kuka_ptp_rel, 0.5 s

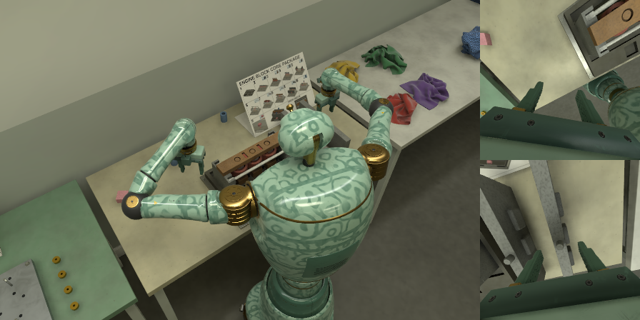R joints 87 45 -84 65 117 -106 40, 579 -376 970, 0 -1 -100, 23 -97 1, 68. L joints 89 74 -63 129 153 -137 78, 348 323 1110, 0 1 -100, -50 -87 -1, 64. Torso joints 350. Base. Camera -590 411 2221, 63 -19 -76, -33 -94 -4

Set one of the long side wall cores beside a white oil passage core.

R: PTP_REL {A1 -4.50, A2 -0.81, A3 0.93, A4 -1.77, A5 -3.90, A6 5.83, A7 -4.14}
